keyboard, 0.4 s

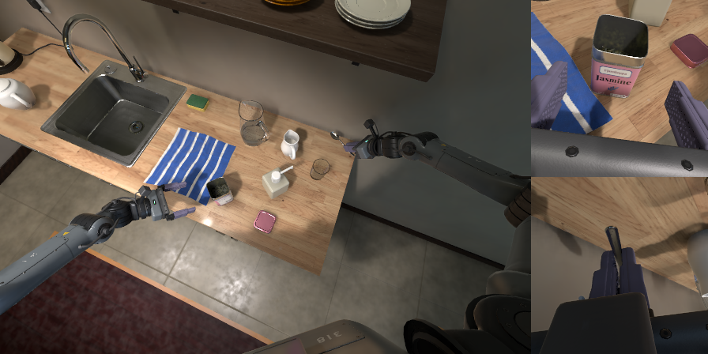R 349 772 435, -36 82 45, -77 0 -64, 7. L -284 730 205, 80 47 38, 43 0 -90, 94. Base. Camera 881, 0 93 36, 100 0 0

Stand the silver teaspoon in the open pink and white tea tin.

R> r9 w1 x7
